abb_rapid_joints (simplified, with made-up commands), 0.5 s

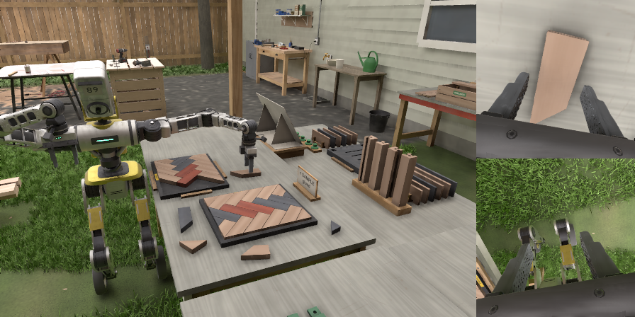R joints 122 35 -87 98 -59 107 -112, 382 -130 238, -1 0 -100, 0 -100 0, 59. L joints 61 99 -59 76 -86 94 63, 288 644 46, 0 -1 -100, 100 -9 0, 65. Torso joints 280. Base. Camera 1651 104 749, -86 31 -41, 34 94 -1
T_ROB_R: MoveAbsJ [122.5,35.1,-86.7,97.5,-59.2,107.1,-112.1], v10, fine, tool0;
T_ROB_R: g_MoveTo 59.5;
T_ROB_L: MoveAbsJ [60.8,98.9,-58.8,75.6,-86.1,93.5,62.7], v10, fine, tool0;
T_ROB_L: g_MoveTo 65.2;
Set_torso [279.8];
Set_base [0.0,0.0,0.0];

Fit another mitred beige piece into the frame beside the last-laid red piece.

T_ROB_L: MoveAbsJ [59.6,99.1,-60.9,76.4,-85.3,90.1,62.9], v40, fine, tool0;
Set_base [0.1,0.0,0.0];
